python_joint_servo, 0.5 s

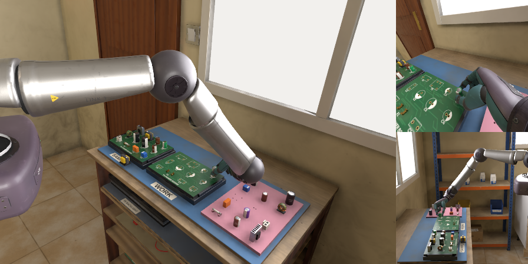R joints 10 86 6 53 -112 -57 100, 658 126 868, -31 59 -74, 83 55 9, 5, tips 15 32 124, 16 60 126, 7 45 63, -10 43 56, -22 42 51. Torso joints 830. Camera 215 -527 1407, 43 78 -45, 89 -46 6
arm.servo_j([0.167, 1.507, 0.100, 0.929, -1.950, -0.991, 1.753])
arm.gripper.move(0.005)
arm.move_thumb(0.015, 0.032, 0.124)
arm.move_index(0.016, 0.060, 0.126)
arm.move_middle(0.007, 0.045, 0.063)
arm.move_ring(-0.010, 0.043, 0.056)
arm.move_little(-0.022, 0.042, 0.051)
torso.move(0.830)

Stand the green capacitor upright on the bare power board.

arm.servo_j([0.177, 1.510, 0.111, 0.947, -1.930, -0.974, 1.723])
arm.gripper.move(0.000)
arm.move_thumb(0.015, 0.037, 0.123)
arm.move_index(0.016, 0.054, 0.125)
arm.move_middle(0.006, 0.044, 0.066)
arm.move_ring(-0.010, 0.042, 0.059)
arm.move_little(-0.022, 0.041, 0.053)
